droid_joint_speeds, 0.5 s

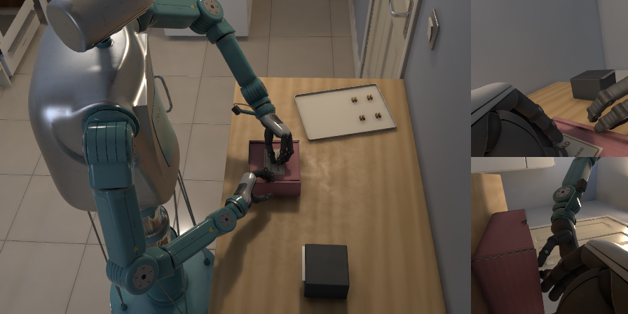R joints -3 32 -39 101 -33 8 16, 393 -77 66, 76 27 -59, 12 83 54, 28, tips 15 25 124, 21 69 125, 4 69 125. L joints 64 34 -108 85 34 10 64, 430 9 82, -14 -61 -78, -73 59 -33, 6, tips 16 -36 124, 21 -58 126, 4 -57 125. Torso joints 441. Base. Camera 260 -1015 1309, 3 65 -76, 99 -11 -5

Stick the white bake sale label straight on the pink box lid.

[0.01, 0.00, 0.00, 0.00, 0.00, 0.00, 0.00, 0.73, 0.000, 0.000, 0.000, 0.000, 0.000, 0.000, 0.000, 0.000, 0.000, 0.12, 0.13, -0.18, -0.04, -0.04, 0.22, 0.10, 0.92, -0.002, -0.002, -0.001, 0.000, 0.000, 0.000, 0.000, 0.000, 0.000, 0.000, 0.000, 0.000, 0.000]
